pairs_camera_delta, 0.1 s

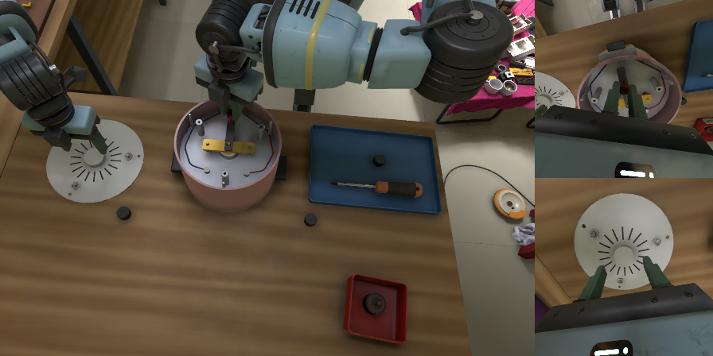R -383 -66 726, -7 40 92, 100 8 4, 64. L -72 -133 686, -6 40 91, 88 45 -13, 16. Base. Camera 730, 7 -40 -92

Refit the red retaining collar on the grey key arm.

R: position x=+0 y=+0 z=+0 | L: position x=-1 y=+3 z=+6 rotation rx=+0.0 ry=-0.1 rz=+0.1 grip=-16 | base forward=+0 left=+0 turn_left=+0.0
